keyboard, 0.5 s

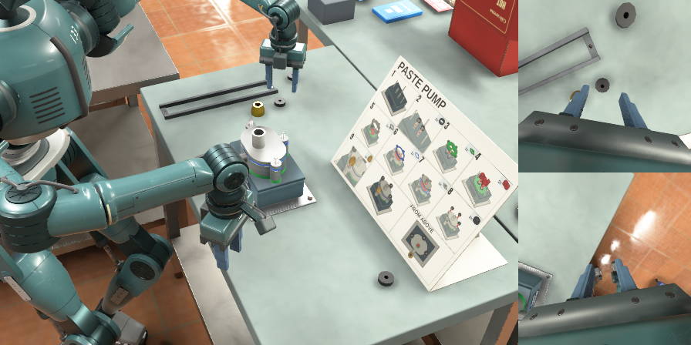R -52 901 767, 0 100 0, -45 0 -89, 37. L 62 981 1410, 0 100 0, 97 0 -24, 55. Base. Camera 1044, 0 68 74, 100 0 0

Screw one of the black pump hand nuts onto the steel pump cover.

L> a5 f45 s2 e8
